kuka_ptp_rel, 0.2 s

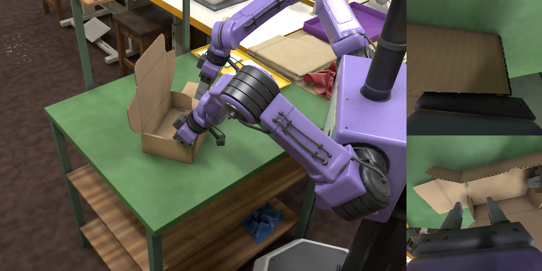R joints 141 44 42 116 -56 -70 82, 504 -191 112, 30 2 -95, 6 100 4, 56. L joints 129 -2 43 101 -84 -53 113, 548 -1 28, 60 3 -80, 7 99 9, 0. Torso joints 594. Base. Camera 226 894 884, 18 -74 -65, -96 -26 3

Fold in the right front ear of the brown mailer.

R: PTP_REL {A1 5.22, A2 6.79, A3 -3.96, A4 4.60, A5 3.93, A6 -6.66, A7 -1.36}
L: PTP_REL {A1 -0.07, A2 -0.05, A3 -0.04, A4 -0.04, A5 -0.07, A6 0.02, A7 0.06}
L: GRIP(0.4)
